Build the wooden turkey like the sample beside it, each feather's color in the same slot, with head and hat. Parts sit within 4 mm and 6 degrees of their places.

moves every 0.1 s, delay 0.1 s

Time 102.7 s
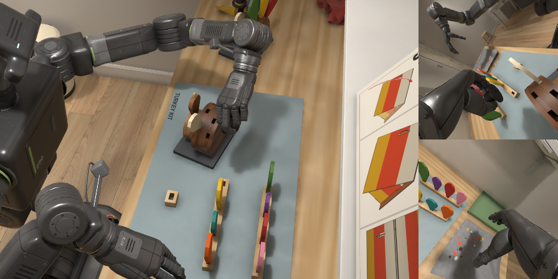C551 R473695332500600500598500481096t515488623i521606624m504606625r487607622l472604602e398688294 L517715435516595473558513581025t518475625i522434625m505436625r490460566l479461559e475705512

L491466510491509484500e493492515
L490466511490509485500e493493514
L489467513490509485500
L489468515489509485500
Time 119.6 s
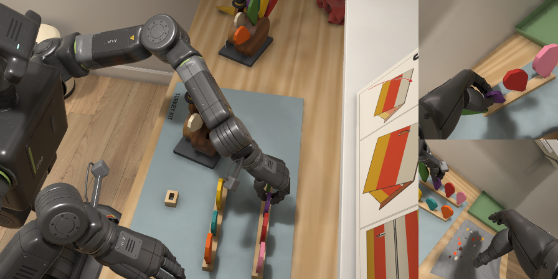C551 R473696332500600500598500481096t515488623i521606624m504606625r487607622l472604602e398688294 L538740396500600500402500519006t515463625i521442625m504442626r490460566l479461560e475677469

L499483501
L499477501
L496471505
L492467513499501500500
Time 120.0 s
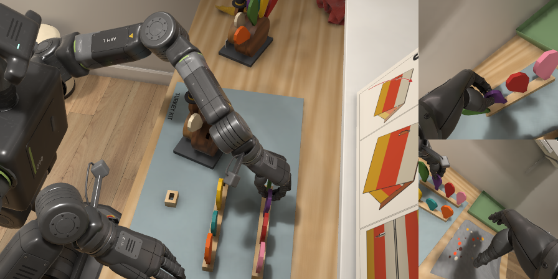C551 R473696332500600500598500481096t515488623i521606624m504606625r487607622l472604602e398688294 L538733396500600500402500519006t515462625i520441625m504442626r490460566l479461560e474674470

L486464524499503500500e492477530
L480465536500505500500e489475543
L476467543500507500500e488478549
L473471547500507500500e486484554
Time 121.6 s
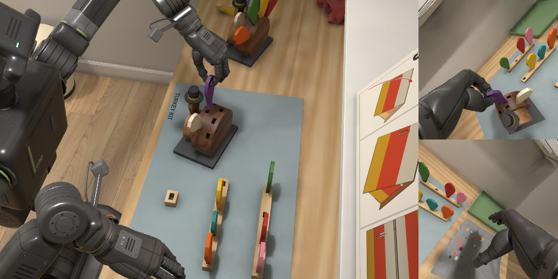C551 R473695332500600500598500481096t515488623i521606624m504606625r487607622l472604602e398688294 L501700460502600498412503547006t515462625i520441625m504442626r490460566l479461560e443671541

L498508501
hold
L499500500
hold
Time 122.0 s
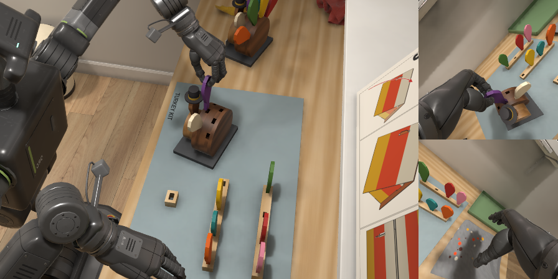C551 R473696332500600500598500481096t515488623i521606624m504606625r487607622l472604602e398688294 L500703460501600498412502547006t515462625i520441625m504442626r490460566l479461560e443673542

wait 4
L499499500
hold
hold
L499502500501502499500e498498500
L499505499502504498500
L499507499502503498500
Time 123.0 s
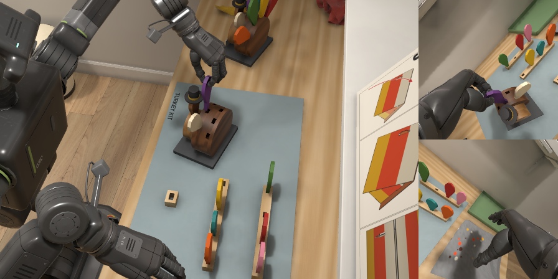C551 R473695332500600500598500481096t515488623i521606624m504606625r487607622l472604602e398688294 L500703460501600499412502547006t515462625i520441625m504442626r490460566l479461560e443672542

L499508500
L499513501
L499515501
L499515501
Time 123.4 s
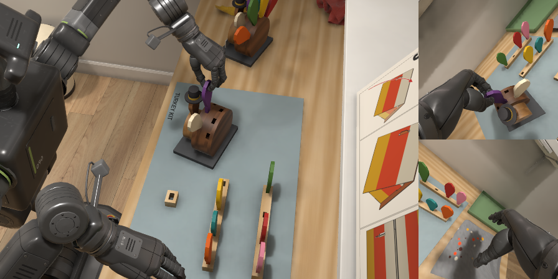C551 R473695332500600500598500481096t515488623i521606624m504606625r487607622l472604602e398688294 L501708460503600501413502550006t515462625i520441625m504442626r490460566l479461560e443673542

L499512500
hold
L499501500
hold
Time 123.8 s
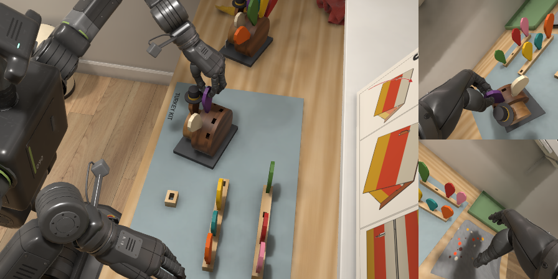C551 R473695332500600500598500481096t515488623i521606624m504606625r487607622l472604602e398688294 L501713460503600500413503550006t515462624i520441625m504442626r490460566l479461560e444675543

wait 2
Lt499501500m500501500
Lt499500500i500501500
Lt501500500i500499500m500499500
L500499500t501500500i500498500m500498500
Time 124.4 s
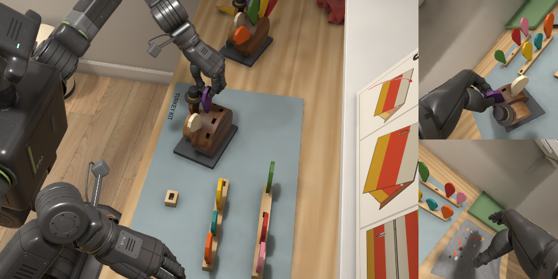C551 R473695332500600500598500481096t515488623i521606624m504606625r487607622l472604602e398688294 L501713460503600500413502550007t514464625i520442626m504442626r490460566l479461560e444676543

L501497500t500501500i500497500m500497500
L501495499t500502500i500497500m500497500
L500489499t500507500i500494500m500495500
L499484499t500511500i501491500m501491500
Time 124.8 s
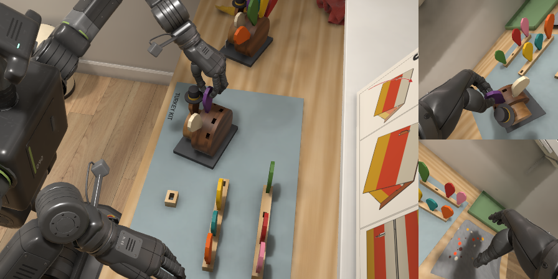C551 R473695332500600500598500481096t515488623i521606624m504606625r487607622l472604602e398688294 L501712460503600501413502550012t515465625i520438625m504439626r490460566l479461560e444675543

L499480493i502494500m502493500
L499481484500499500500i503497500e506481485
L501485467501497499500
L501493453502495499500
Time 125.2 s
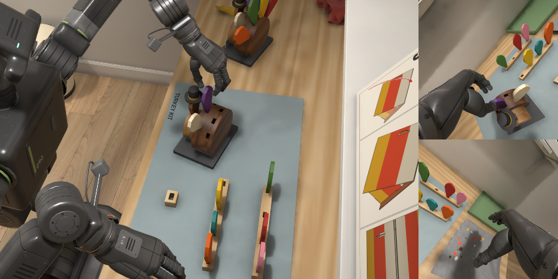C551 R473695333500600500598500481096t515488623i521606624m504606625r487607622l472604602e398688294 L502704453503600501412503548030t515475625i523431625m505431626r490460566l479461560e447668536

L501502445503494499500
L501507443503494499500m501500500e523473446
L501511443502494499500e521477442
L501514444502493499500e520483440
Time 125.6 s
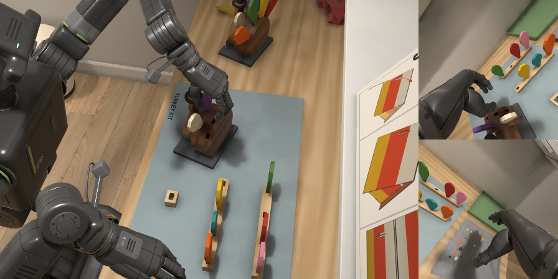C551 R474696332500600500598500481096t515488623i521606624m504606625r487607622l472604602e398688294 L502707430504600506409501541030t515476625i524431625m506431626r490460566l479461560e456657515

L501518445502493499500e519489438
L501520446502494499500e516494437
L501524448502494499500e513500437
L502527449502494499500e511506437
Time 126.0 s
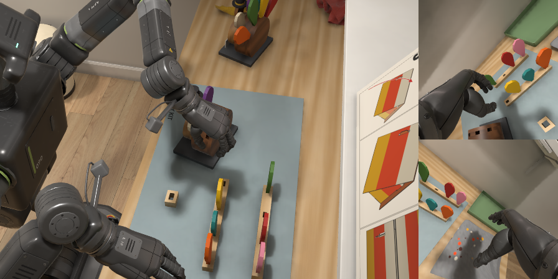C551 R473696332500600500598500481096t515488623i521606624m504606625r487607622l472604602e398688294 L503715408504599510405501532030t515476625i524431625m506431626r490460566l479461560e463654489

L502529452502494499500e509511438
L501532455502494499500e507516441
L500538459502494499500
L501541466502494499500e511535454
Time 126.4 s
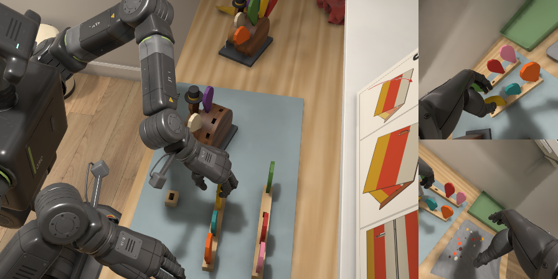C551 R473695332500600500598500481096t515488623i521606624m504606625r487607622l472604602e398688294 L504727391504599513403500525030t515476625i524431625m506431626r490460566l479461560e466658471

L501539478502495500500e514540471
L500534489e516541485
L500525497e513530495
L499516500e508521499
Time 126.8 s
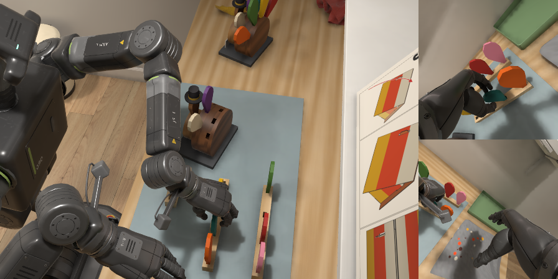C551 R474696332500600500598500481096t515488623i521606624m504606625r487607622l472604602e398688294 L504743382503599516402499519030t515476625i524431625m506431626r490460566l479461560e472675457

L499508501
hold
hold
hold
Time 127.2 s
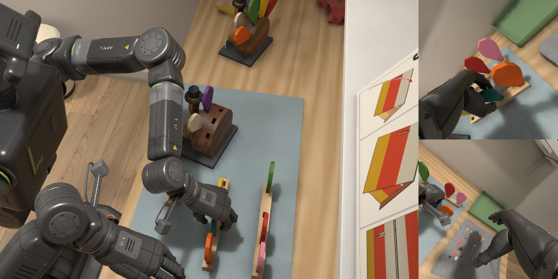C551 R473695332500600500598500481096t515488623i521606624m504606625r487607622l472604602e398688294 L504746382503599516402500520030t515476625i524431625m506431626r490460566l479461560e473678457

hold
hold
hold
L500498502
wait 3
Lt502488500i498507501m497509501
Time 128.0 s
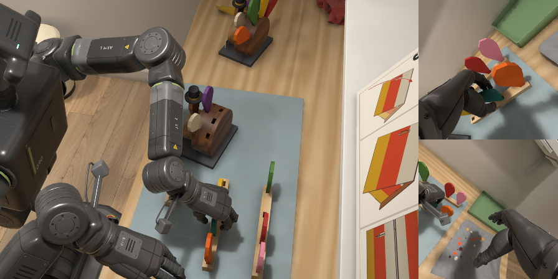C551 R473696332500600500598500481096t515488623i521606624m504606625r487607622l472604602e398688294 L505745382503599516402500520030t515476625i524431625m506431626r490460566l479461560e473678457

hold
Li498507500m498510499
Li499507499
hold
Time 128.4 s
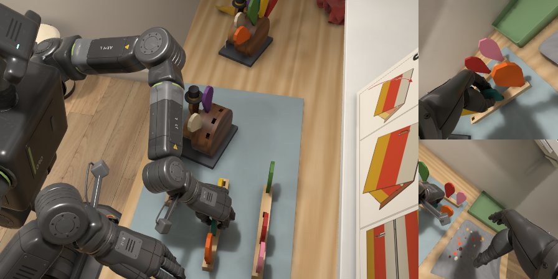C551 R473696332500600500598500481096t515488623i521606624m504606625r487607622l472604602e398688294 L505745382503599516402500520010t516464625i521438626m504441626r490460566l479461560e473678457

hold
Lt499499500i500502500
Lt499498499i500503499
Lt499497498i500504499
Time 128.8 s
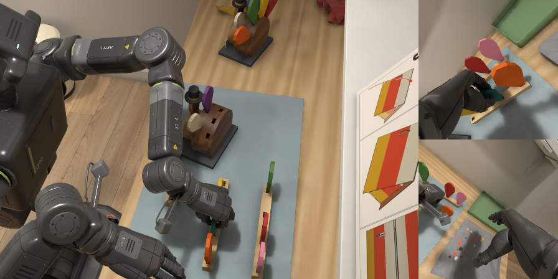C551 R473696332500600500598500481096t515488623i521606624m504606625r487607622l472604602e398688294 L504745382503599516402500520007t516465625i521443626m503442626r490460566l479461560e473678457

Lt499496497i500504498
Lt499495497m501502499
Lt499494499i499503499m501503499
Lt500493500i499502500m501503499
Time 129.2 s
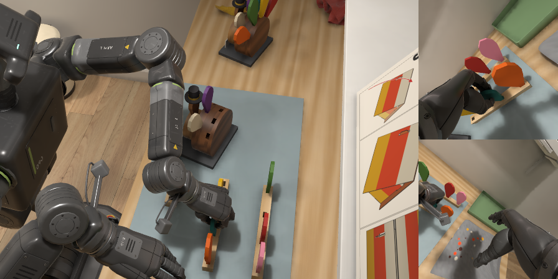C551 R473696332500600500598500481096t515488623i521606624m504606625r487607622l472604602e398688294 L505745382503599516402500520006t515464623i521444625m504442625r490460566l479461560e473678457

L499496502t500492500m501503499
L499491502t500492500i500501500e501502500
L499483501e501501502
L499477501e501501501
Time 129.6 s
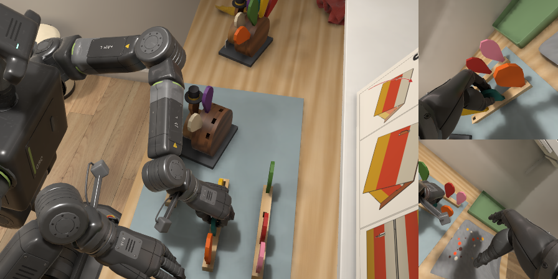C551 R473695332500600500598500481096t515488623i521606624m504606625r487607622l472604602e398687294 L504742382503599516402500520006t515463626i521442626m505442626r490460566l479461560e473678458

L499469503499500500500e500493505
L500460505497501500500e497485510
L501452509494502500500e497480519
L504447516492503501500e498480527
